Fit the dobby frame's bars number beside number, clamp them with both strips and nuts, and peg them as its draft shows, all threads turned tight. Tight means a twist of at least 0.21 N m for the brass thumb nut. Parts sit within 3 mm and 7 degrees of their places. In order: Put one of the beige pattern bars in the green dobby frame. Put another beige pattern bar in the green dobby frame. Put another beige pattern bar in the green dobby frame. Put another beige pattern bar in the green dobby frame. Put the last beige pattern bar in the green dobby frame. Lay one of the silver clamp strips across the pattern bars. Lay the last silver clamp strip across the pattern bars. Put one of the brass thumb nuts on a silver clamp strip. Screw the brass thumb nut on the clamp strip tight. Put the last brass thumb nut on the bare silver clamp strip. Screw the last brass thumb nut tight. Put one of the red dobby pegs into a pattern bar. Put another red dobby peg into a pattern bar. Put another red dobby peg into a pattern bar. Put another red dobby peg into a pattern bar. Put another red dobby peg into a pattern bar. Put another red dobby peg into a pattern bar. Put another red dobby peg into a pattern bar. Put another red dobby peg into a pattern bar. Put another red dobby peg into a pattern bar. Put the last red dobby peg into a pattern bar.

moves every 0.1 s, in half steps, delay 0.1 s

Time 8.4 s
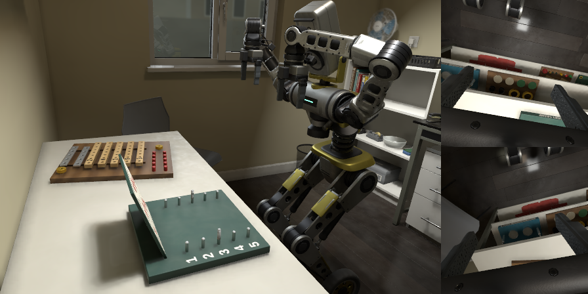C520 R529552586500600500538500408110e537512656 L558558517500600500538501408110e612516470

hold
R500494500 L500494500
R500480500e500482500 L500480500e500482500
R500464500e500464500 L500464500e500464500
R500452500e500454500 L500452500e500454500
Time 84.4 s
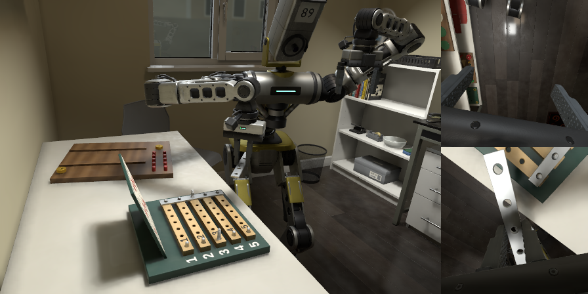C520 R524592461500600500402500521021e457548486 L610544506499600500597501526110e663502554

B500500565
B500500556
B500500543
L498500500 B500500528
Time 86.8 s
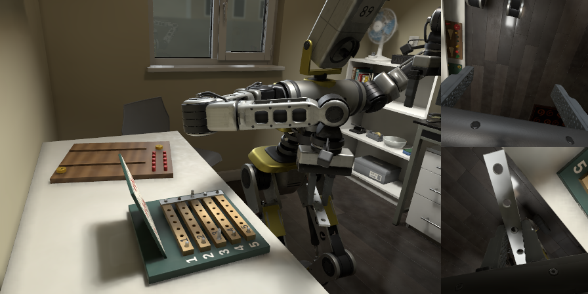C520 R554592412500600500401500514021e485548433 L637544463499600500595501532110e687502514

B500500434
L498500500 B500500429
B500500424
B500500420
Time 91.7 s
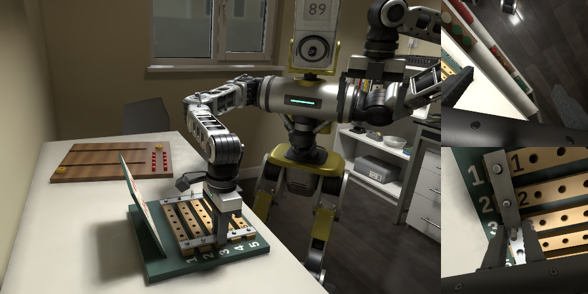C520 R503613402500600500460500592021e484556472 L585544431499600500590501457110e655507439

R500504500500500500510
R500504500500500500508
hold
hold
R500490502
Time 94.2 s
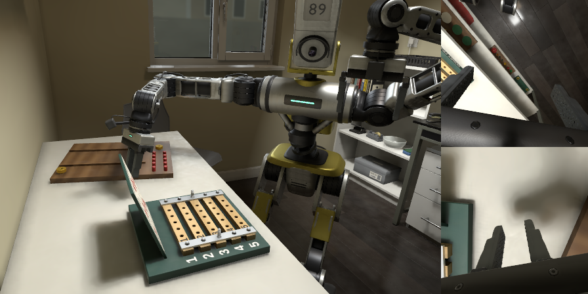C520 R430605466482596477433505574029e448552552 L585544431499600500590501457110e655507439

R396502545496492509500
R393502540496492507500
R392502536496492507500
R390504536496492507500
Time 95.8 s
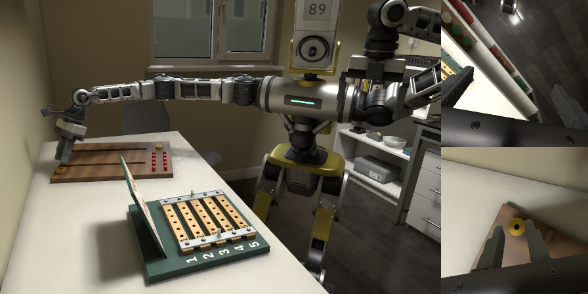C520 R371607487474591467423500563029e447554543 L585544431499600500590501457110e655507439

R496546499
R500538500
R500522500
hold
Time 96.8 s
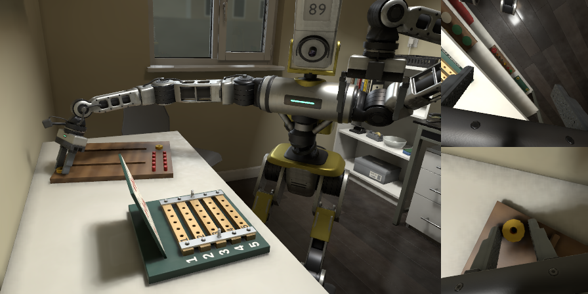C520 R370616487473591467423500563030e447557541 L585544431499600500590501457110e655507439

hold
hold
R500488500
R500464500
R513440497500496500500
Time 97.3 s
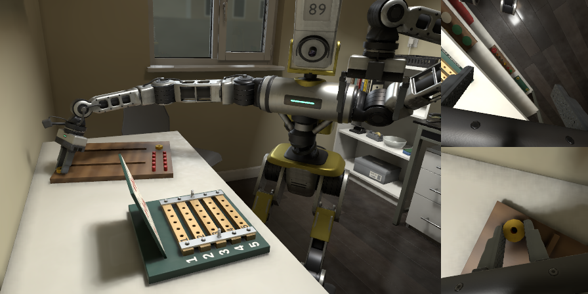C520 R370614487473591468423499563027e447556541 L585544431499600500590501457110e655507439

R537424490504488499500
R565434481508480500500
R590464472511474498500
R605492469511468498500
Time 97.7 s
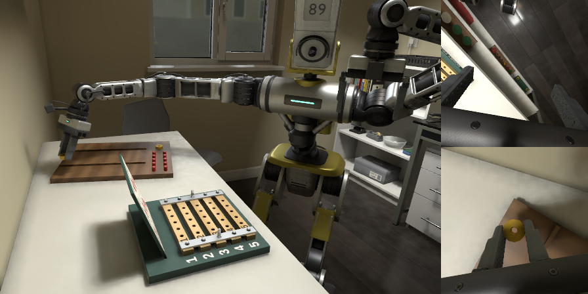C520 R380601484476592469416497555027e448552550 L585544431499600500590501457110e655507439

R612502467511466498500
R613502467511464498500
R612502465511464496500
R610504464511464496500
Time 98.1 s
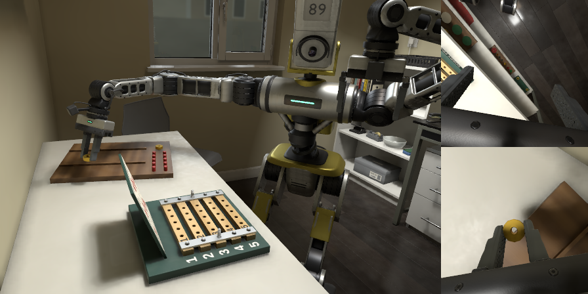C520 R400600478483594471407494536027e449552555 L585544431499600500590501457110e655507439

R609504460509464496500
R605502459509464496500
R599502458507464495500e494494472 Le502500500
R594502455507462495500e493492466
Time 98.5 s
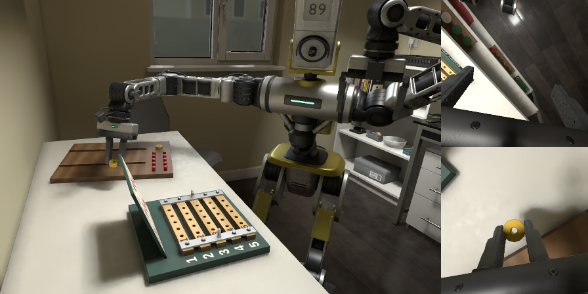C520 R426601469493597475400494506027e448552552 L585544431499600500590500457110e655507439

R590500452505462497500
R586502451505462495500
R580500450505464495500
R573500448503464495500
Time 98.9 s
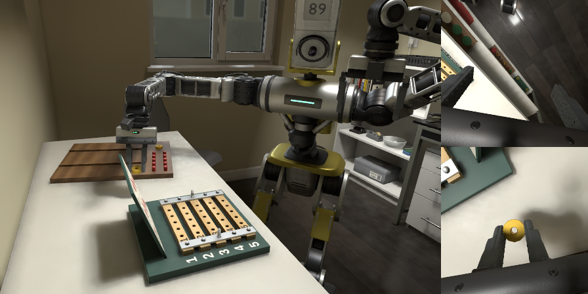C520 R444601459502598478402497479027e447551541 L585544431499600500590500457110e655507439

R571500448501464494500
R565500444501462494500
R562500442501462496500e505496429
R560500439499464496500e509496430
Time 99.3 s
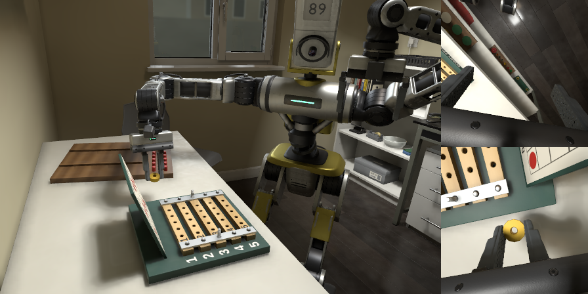C520 R459601447511598482412502453027e447551527 L585544431499600500590500457110e655507439

R558500441497464493500e511500431
R558502441497464493500e515504430
R556500440497464493500
R556498440497464493500
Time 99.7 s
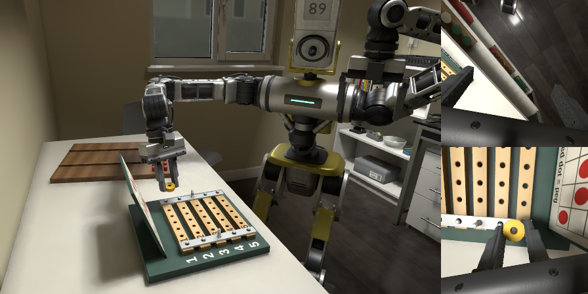C520 R472602435520597485428504431027e450552512 L585544431499600500590501457110e655507439

R556498440495464493500
R558500441495464493500
R558500441493464492500
R556500440494464490500
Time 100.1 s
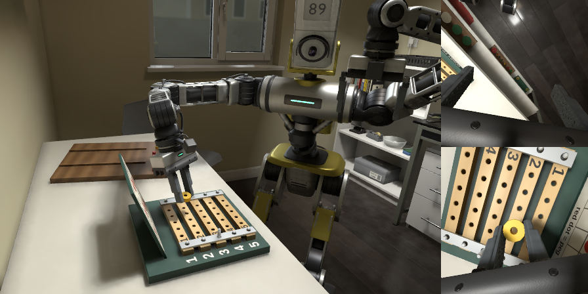C520 R484601422528595490449506414027e458553497 L585544431499600500590500457110e655507439

R556500440492464490500
R556498440491466492500
R558498441490466492500
R550500447491470492500
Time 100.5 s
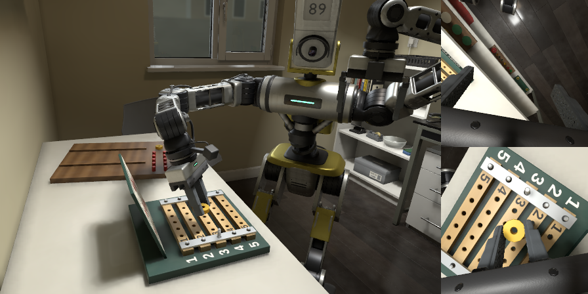C520 R496601409537593493473503404027e469555483 L585544431499600500590500457110e655507439

R537500459493476492500
R524500474495486495500
R510500490
hold
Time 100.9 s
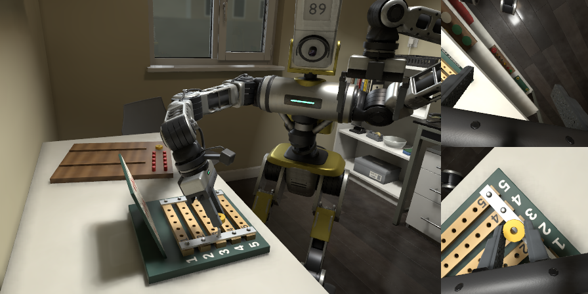C520 R503601402542590495488500401027e476555477 L585544431499600500590500457110e655507439

hold
hold
R500512500
R500522500
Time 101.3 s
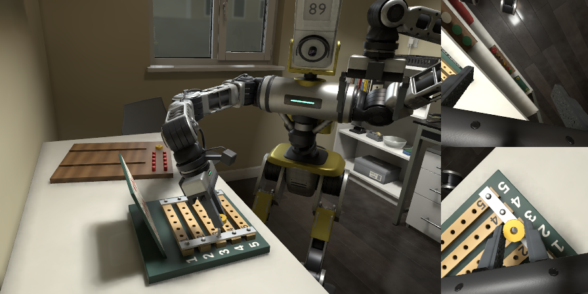C520 R503602402542591495488500401027e476556477 L585544431499600500590501457110e655507439

R500526500
R498522500
R500524500
R500524500
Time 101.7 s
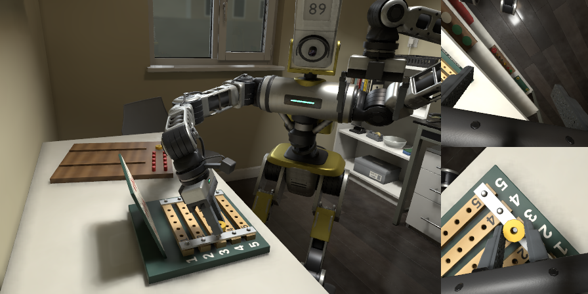C520 R503607402542590495488500401027e476558477 L585544431499600500590501457110e655507439

R500516500
hold
hold
hold
R500504502500498502510
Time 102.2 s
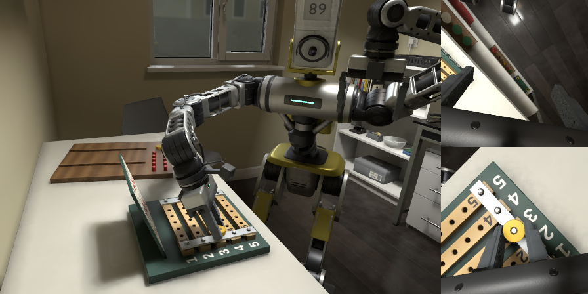C520 R503609402542590495488500401027e477559477 L585544431499600500590501457110e655507439

hold
R500502500502500500500
hold
R502498500499498504500
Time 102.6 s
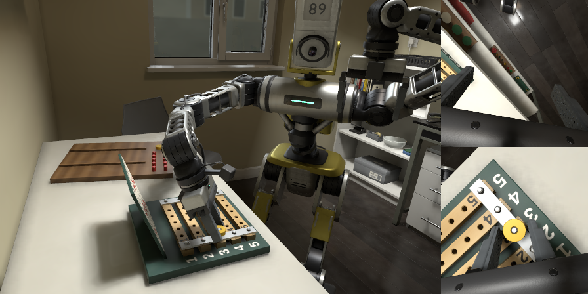C520 R503609402542591496489500401037e477559476 L585544431499600500590501457110e655507439

R500500500498496510500
R500500500499492516500
R500500500499486524500
R500500500498484530500
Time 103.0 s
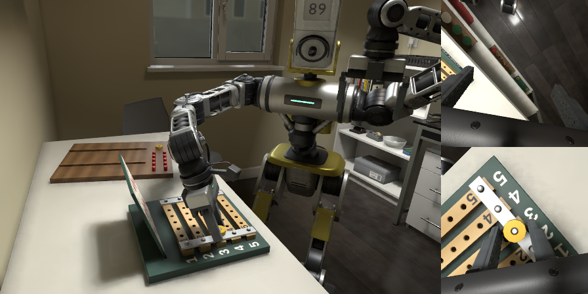C520 R503610402534594496493499400037e477558476 L585544431499600500590501457110e655507439

R498500500500484531500
R498500500500484531500
R500500500502482529500
R498500500503484525500
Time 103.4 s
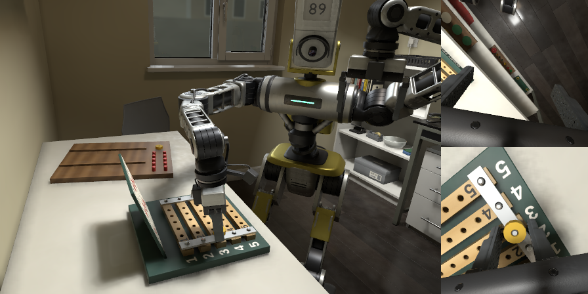C520 R503610402510599499508498400037e482553473 L585544431499600500590501457110e655507439

R500500500502488521500
R500500500499474512500
R500500500499442506500
R500500500500420500500
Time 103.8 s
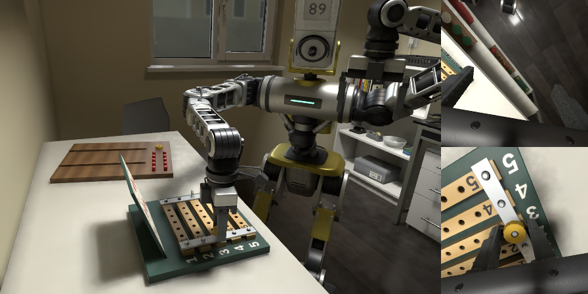C520 R503610402500600500531500405037e484552472 L585544431499600500590501457110e655507439

R500500500500412500500
R500500500500410500500
R500500500500410500500
R500500500500410500500
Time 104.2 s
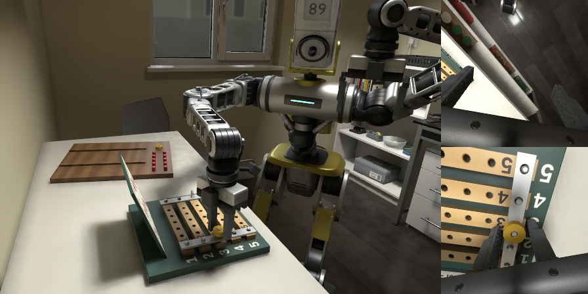C520 R503609402500600499582500443037e484552472 L585544431499600500590501457110e655507439

R500500500500410500500
R500500500500430500500
R498500500502464500500
hold
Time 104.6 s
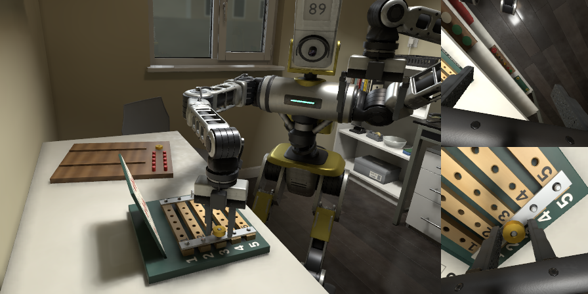C520 R503609402500600500599500488037e484552472 L585544431499600500590501457110e655507439

hold
hold
R500500500498500500463
hold
hold
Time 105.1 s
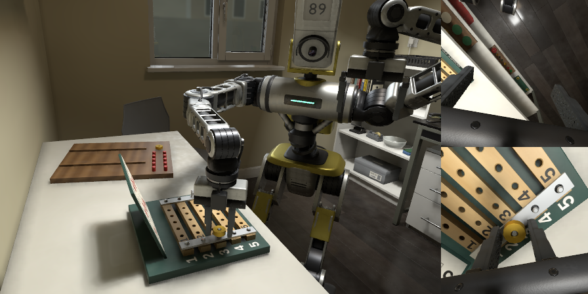C520 R503610402500600499599500489027e484552472 L585544431499600500590501457110e655507439

hold
R500500500500524500500
R500500500500568500500
R500502500500598500500
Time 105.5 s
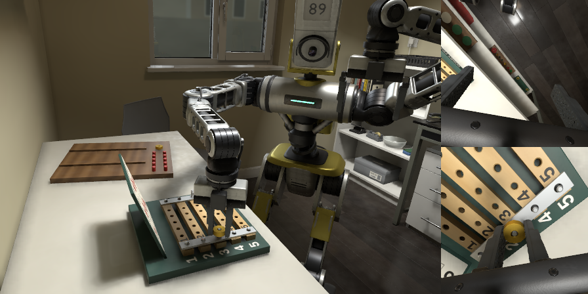C520 R503610402500600499599500483027e484552472 L585544431499600500590501457110e655507439

R500502500500608500500
R500502500500610500500
R500502502500610500500
R500502502500610500500
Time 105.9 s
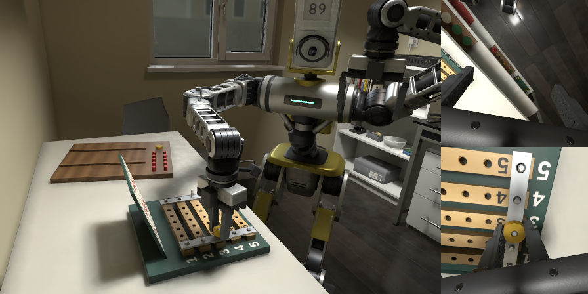C520 R503610402500600500552500415027e484552472 L585544431499600500590501457110e655507439

R500502502500610500500
R500502500500610500500
R500502500500610500500
R500502502500610500500e500492500 Le498500500
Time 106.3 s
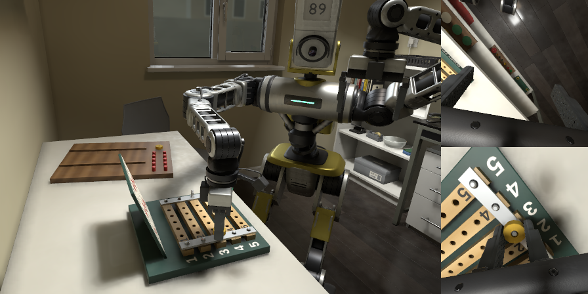C520 R503610402500600500475500403027e484552471 L585544431499600500590501457110e655507439

R500502502500610500500
R500502502500610500500
R502502502500610500500
R502502500500608500500
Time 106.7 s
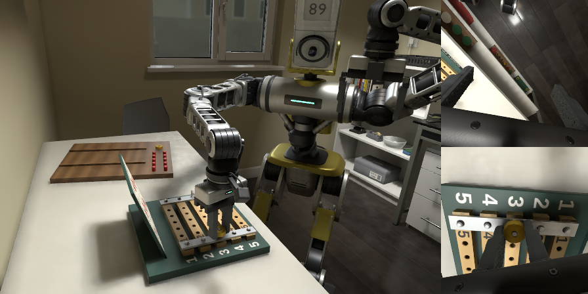C520 R503610402500600500418500442027e484551471 L585544431499600500590501457110e655507439

R502502502500608500500
R500502502500610500500
R500502502500610500500
R502502502500610500500
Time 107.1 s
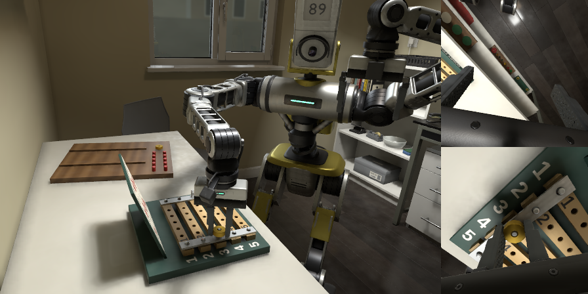C520 R503610402500600500402500518027e484551471 L585544431499600500590501457110e655507439

R502502502500610500500
R502502502500610500500
R502502502500610500500
R502502502500610500500
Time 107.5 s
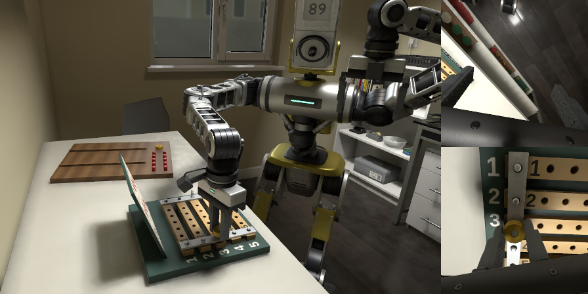C520 R503610402500600500445500583027e484551472 L585544431499600500590501457110e655507439

R502502502500610500500
R502502502500610500500
R502502500500608498500
R502502500500608498500
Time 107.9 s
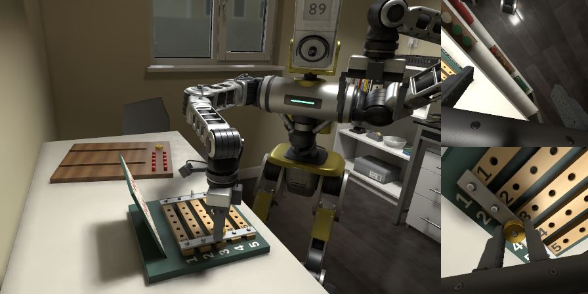C520 R503610402500600500521500598027e484550472 L585544431499600500590501457110e655507439

R502502500500610500500
R502502502500586500500
R502502502500544500500
hold
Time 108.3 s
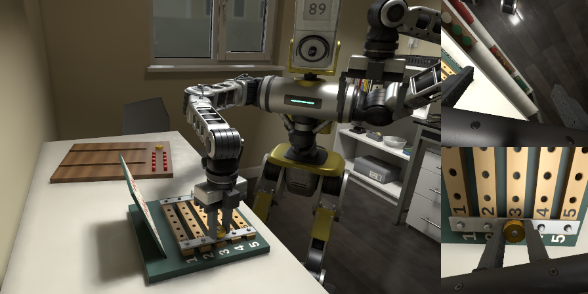C520 R503610402500600500583500555027e484550472 L585544431499600500590501457110e655507439

hold
R502502500500498500510
hold
R500500500
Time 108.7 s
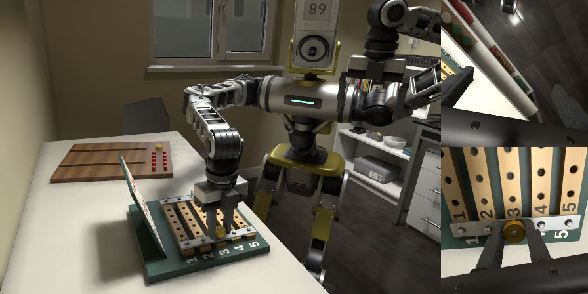C520 R503610402500600500584500554037e484550472 L585544431499600500590501457110e655507439

R498498500500500500500
R498498500500494500500
R500498500500456500500
R502498500500416500500
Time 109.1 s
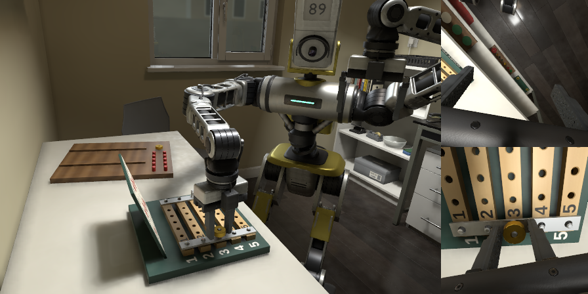C520 R503610402500600500577500564037e484550472 L585544431499600500590501457110e655507439

R500500500500396500500
R500500500500394500500
R498500500500394500500
R500500500500392500500
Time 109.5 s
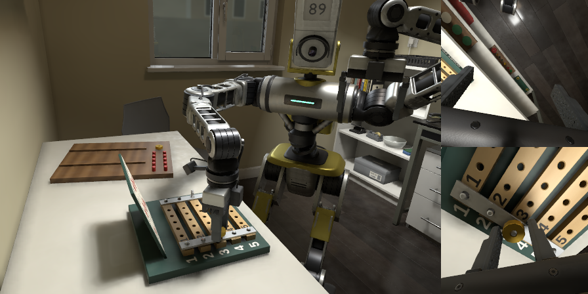C520 R503610402500600500521500598037e484551472 L585544431499600500590501457110e655507439

R500500500500392500500
R500500500500392500500
R500500500500392500500
R500500500500392500500
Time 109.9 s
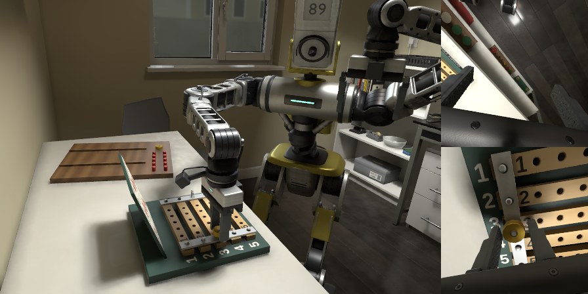C520 R503610402500600500445500584037e484551472 L585544431499600500590501457110e655507439

R500500500500392500500
R500500500500392500500
R500502500500394500500
R500502500500394500500
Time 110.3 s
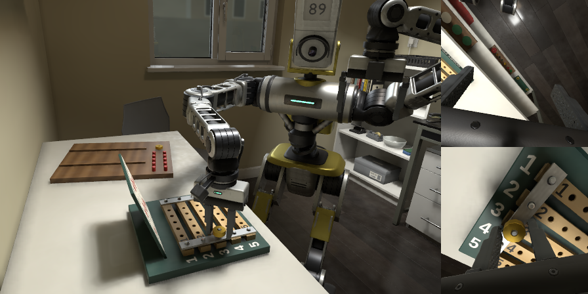C520 R503610402500600500402500521037e484551472 L585544431499600500590501457110e655507439

R500500500500392500500
R500500500500392500500
R500500500500392500500
R500500500500392500500
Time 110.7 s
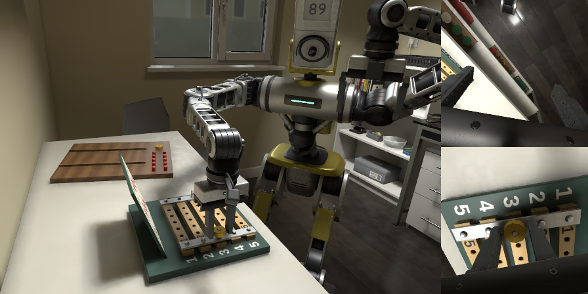C520 R503610402500600500422500437037e484552472 L585544431499600500590501457110e655507439

R500500500500392500500
R500500500500394500500
R500500500500394500500
R500500500500392500500
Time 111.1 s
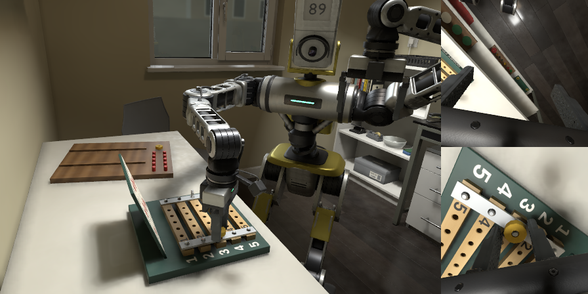C520 R503610402500600500489500401037e484552472 L585544431499600500590501457110e655507439

R500500500500392500500
R500500500500392500500
R500500500502392500500
R500500500502392500500
